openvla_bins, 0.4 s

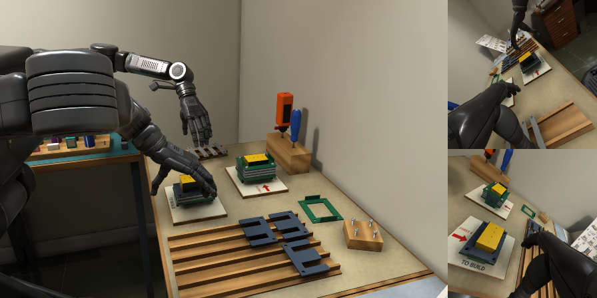R -95 102 817, 0 91 42, 99 -5 10, 96, tips 16 -24 117, 21 94 125, 4 98 125, -13 117 116, -28 112 97. L -107 -35 1124, 4 93 36, -41 -31 86, 96, tips 15 19 119, 21 -113 120, 4 -113 122, -13 -114 118, -28 -111 98. Base. Camera 529, 0 -91 -42

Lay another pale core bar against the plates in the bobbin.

128 128 128 128 128 128 255 128 128 128 128 128 128 128 128 128 128 128 128 128 128 128 125 146 151 128 142 133 255 128 128 128 128 128 128 128 128 128 128 128 128 128 128 128 128 128 128
